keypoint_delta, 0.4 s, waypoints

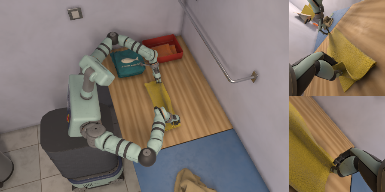R 178 1420 786, -1 100 0, 96 1 29, 1, tips 14 34 104, 18 48 105, 3 47 104. L 84 1419 1124, 7 100 4, -45 -1 89, 0, tips 14 -36 103, 18 -48 105, 4 -49 105. Base. Camera 2265, 0 82 57, 100 0 0

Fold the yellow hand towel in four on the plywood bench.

R503509500507501504498501501t500512495i499489496m500497499 L503510501501500500501500500t500490495i499509496m500504498 B500500500
